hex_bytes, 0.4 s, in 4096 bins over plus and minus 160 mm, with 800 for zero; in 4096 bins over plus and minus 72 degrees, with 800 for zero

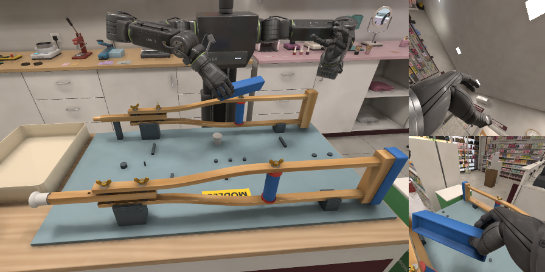R 76 292 706, 48 81 32, 46 8 -89, 9, tips 14 30 102, 18 52 106, 5 51 105, -10 49 102, -25 48 92. L 368 124 753, -84 -51 -20, -47 49 74, 60, tips 12 -3 105, 20 -76 106, 5 -75 105, -8 -34 55, -18 -33 50. Base. Camera 551, -1 55 83, 100 1 0

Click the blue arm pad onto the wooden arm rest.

B746B857E8B08DD81FFFF8008008008008008008008008007F481A7FF7FF809802625A22B3F6889187F3400800800800800800800800800800800800800800800800800800800
